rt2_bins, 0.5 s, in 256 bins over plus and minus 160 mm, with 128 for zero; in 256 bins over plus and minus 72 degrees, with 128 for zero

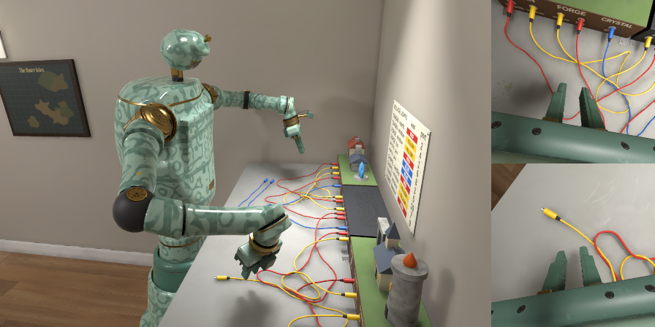R 364 -372 66, -32 26 -91, 63 78 0, 21. L 469 328 168, 34 -1 -94, -2 -100 0, 21. Base. Camera 518 -1057 641, -20 91 -36, 98 20 -5

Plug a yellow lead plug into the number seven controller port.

0 77 149 124 128 129 195 206 128 128 128 128 128 128 206 128 128 128
